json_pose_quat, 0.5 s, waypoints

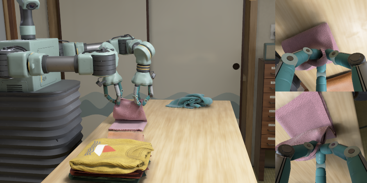R 380 124 934, 16 7 -98, -57 82 -4, 2, tips 0 -14 145, 5 4 141, -6 3 141. L 493 119 932, -11 5 -99, 99 6 -11, 8, tips 0 14 145, 11 -4 145, -9 -5 144. Base. Camera 765 -1351 1290, -19 96 -20, 98 18 -3
{"right": {"position": [0.380, 0.124, 0.934], "rotation": [0.087, -0.301, 0.950, 0.008], "gripper": 0.002, "thumb": [0.000, -0.014, 0.145], "index": [0.005, 0.004, 0.141], "middle": [-0.006, 0.003, 0.141]}, "left": {"position": [0.493, 0.119, 0.932], "rotation": [0.058, -0.684, -0.727, 0.022], "gripper": 0.008, "thumb": [0.000, 0.014, 0.145], "index": [0.011, -0.004, 0.145], "middle": [-0.009, -0.005, 0.144]}, "base": [0.000, 0.000, 0.000]}

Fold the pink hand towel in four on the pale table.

{"right": {"position": [0.380, 0.127, 0.933], "rotation": [0.088, -0.302, 0.949, 0.009], "gripper": 0.007, "thumb": [0.000, 0.006, 0.134], "index": [-0.012, -0.007, 0.129], "middle": [0.012, -0.007, 0.128]}, "left": {"position": [0.492, 0.123, 0.931], "gripper": 0.000, "thumb": [0.000, 0.006, 0.141], "index": [-0.001, 0.000, 0.139], "middle": [0.001, 0.000, 0.139]}, "base": [0.000, -0.001, 0.000]}
